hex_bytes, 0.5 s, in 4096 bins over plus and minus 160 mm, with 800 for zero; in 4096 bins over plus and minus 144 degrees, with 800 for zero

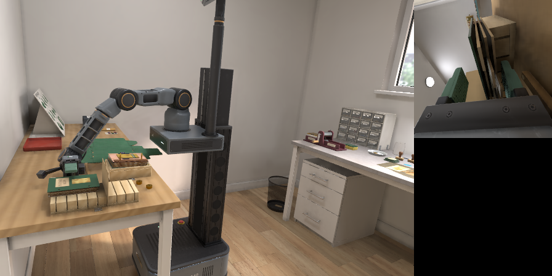R -457 404 907, 45 10 -89, -4 100 9, 58. Base. Camera 460, 2 23 97, 100 -8 0

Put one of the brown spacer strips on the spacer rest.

7EA7BE5087E17FE7FF61B800800800
